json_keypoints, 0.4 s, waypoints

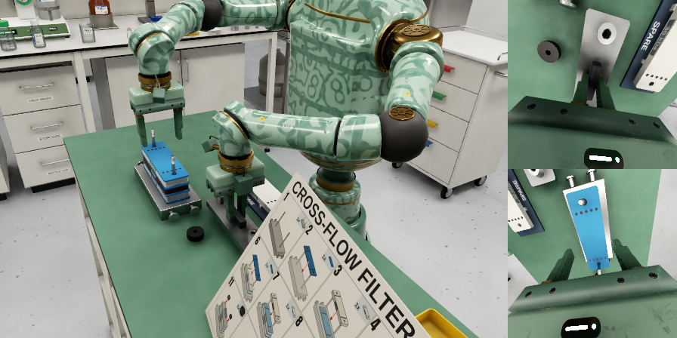R 571 8 154, -1 1 -100, 100 0 -1, 72. L 492 230 53, 0 1 -100, -100 1 0, 16. Base. Camera 818 851 591, -44 -74 -52, -87 49 3
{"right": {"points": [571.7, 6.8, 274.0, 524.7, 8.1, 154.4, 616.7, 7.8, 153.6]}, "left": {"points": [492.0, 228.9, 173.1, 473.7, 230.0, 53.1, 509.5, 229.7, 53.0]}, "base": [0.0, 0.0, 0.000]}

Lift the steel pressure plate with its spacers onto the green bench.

{"right": {"points": [571.3, 6.0, 258.0, 524.3, 7.5, 138.4, 616.3, 6.8, 137.7]}, "left": {"points": [490.8, 227.6, 167.6, 480.3, 228.7, 47.6, 500.7, 228.6, 47.6]}, "base": [0.1, 0.1, 0.000]}
